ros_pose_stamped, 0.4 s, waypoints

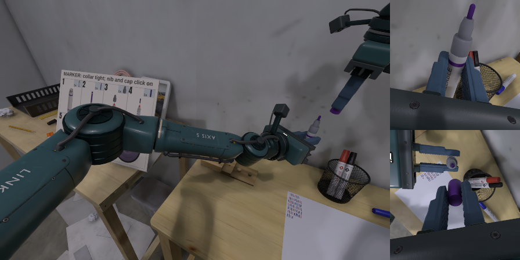R 451 -330 292, 14 3 -99, 64 -76 7, 18. L 473 -318 176, 37 -92 -13, -93 -37 1, 18. Base. Camera 118 -1 440, 83 -1 -55, -2 -100 0
right_pose: {position: {x: 0.4508, y: -0.3301, z: 0.2918}, orientation: {x: 0.936, y: 0.345, z: 0.072, w: 0.009}}
right_gripper: {position: 0.0179}
left_pose: {position: {x: 0.4727, y: -0.3179, z: 0.1756}, orientation: {x: 0.622, y: -0.420, z: 0.545, w: 0.373}}
left_gripper: {position: 0.0181}
base: {forward: 0.0000, left: 0.0000, turn_left: 0.000}

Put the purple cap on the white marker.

right_pose: {position: {x: 0.4502, y: -0.3311, z: 0.2994}, orientation: {x: 0.936, y: 0.344, z: 0.081, w: 0.001}}
right_gripper: {position: 0.0119}
left_pose: {position: {x: 0.4810, y: -0.3181, z: 0.1819}, orientation: {x: 0.580, y: -0.460, z: 0.588, w: 0.326}}
left_gripper: {position: 0.0000}
